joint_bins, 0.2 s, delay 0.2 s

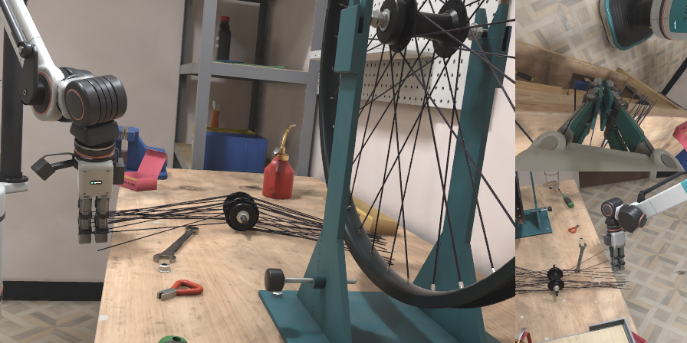R joints 9 33 133 13 107 -60, 571 -26 -4, -26 26 -93, -76 54 36, 5. Torso joints 18. Camera 1302 -673 275, -52 84 -15, 84 54 10

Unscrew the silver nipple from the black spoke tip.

102 111 152 72 77 175 0 128
